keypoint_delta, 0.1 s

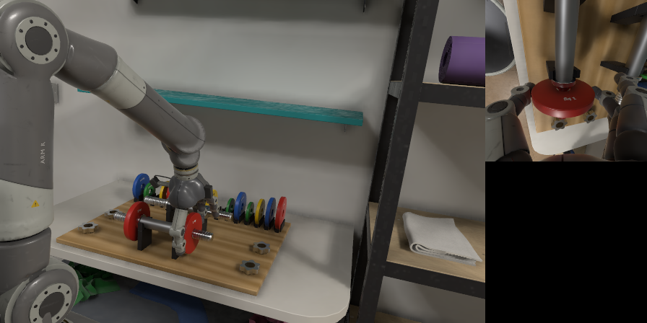R -100 425 895, 9 96 26, 29 -28 92, 102, tips 0 -69 176, 30 95 176, 0 57 178, -30 94 176. Base. Camera 522, 2 24 97, 100 -9 0

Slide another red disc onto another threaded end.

R490500503504496513496504488t500510501i500500500m500486500r500500500 B500500500
